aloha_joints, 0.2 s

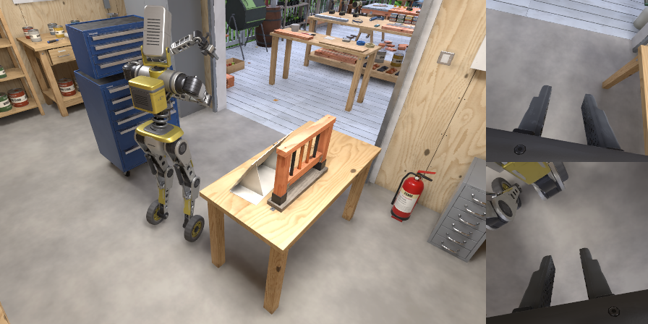R joints 50 -11 -93 99 -128 101 -57, 200 131 867, 0 0 -100, 26 96 0, 31. L joints 92 5 -62 82 -127 92 -131, 560 -52 1221, 64 -20 -74, -30 -95 0, 38. Torso joints 468. Base. Camera -1216 -1170 1860, 72 36 -59, 46 -89 2
[1.609, 0.093, -1.090, 1.425, -2.214, 1.612, -2.281, 0.34, 0.871, -0.193, -1.619, 1.726, -2.239, 1.758, -1.002, 0.28, 0.468, 0.000, 0.000, 0.000]

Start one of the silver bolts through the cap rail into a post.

[1.609, 0.093, -1.090, 1.428, -2.215, 1.613, -2.279, 0.34, 0.871, -0.193, -1.621, 1.730, -2.241, 1.759, -0.999, 0.28, 0.468, 0.051, -0.002, -0.091]
